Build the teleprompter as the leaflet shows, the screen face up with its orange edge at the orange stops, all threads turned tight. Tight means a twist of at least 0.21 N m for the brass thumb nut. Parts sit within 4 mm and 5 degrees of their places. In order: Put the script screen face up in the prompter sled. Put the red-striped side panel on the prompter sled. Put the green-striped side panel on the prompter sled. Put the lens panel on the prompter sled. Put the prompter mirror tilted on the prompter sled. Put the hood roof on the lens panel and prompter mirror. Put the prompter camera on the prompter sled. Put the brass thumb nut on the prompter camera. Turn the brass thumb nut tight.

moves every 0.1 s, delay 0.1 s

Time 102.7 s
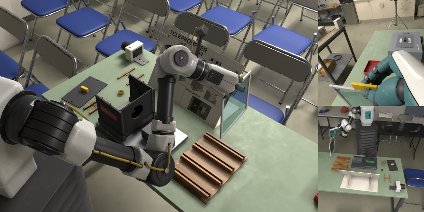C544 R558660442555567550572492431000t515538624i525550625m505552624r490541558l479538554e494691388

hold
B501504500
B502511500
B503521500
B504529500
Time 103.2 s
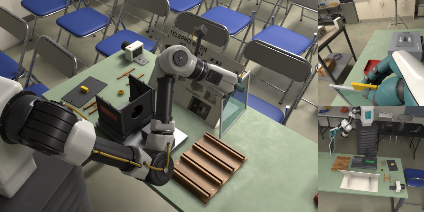C544 R556660443555567550572493431000t515538624i525550625m505552624r490541558l479538554e492691390

B505537500
B506545500
B507552500
B508557500
B508562500
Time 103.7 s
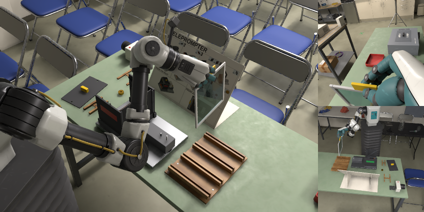C544 R536660455555567550572492431000t515538624i525550625m505552624r490541558l479538554e474692401

B509567500
B509570500
B510573500
B510574500
B511574500
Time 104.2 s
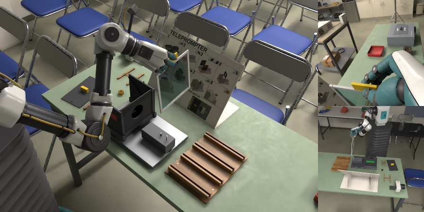C544 R506660473555567550572492431000t515538624i525550625m505552624r490541558l479538554e445691418

B510573500
B510572500
B509568500
R498498499501500500500 B509564500
B508559500
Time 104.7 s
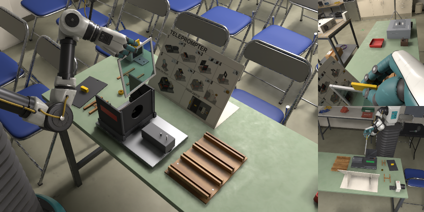C544 R474660493555567550572492431000t515538624i525550625m505552624r490541558l479538554e413691437

B507553500
B506546500
B505540500
B504531500
B503524500
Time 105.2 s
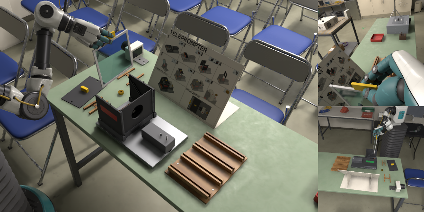C544 R452660506555566551572493431000t515538624i525550625m505552624r490541558l479538554e390691450

B502515500
hold
hold
hold
hold
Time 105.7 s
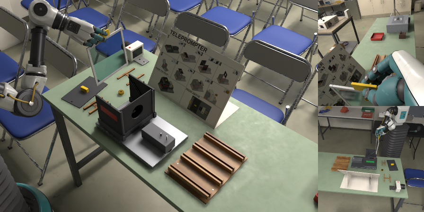C544 R448660508555566551572493431000t515538624i525550625m505552624r490541558l479538554e384691453

hold
hold
hold
hold
R500498499
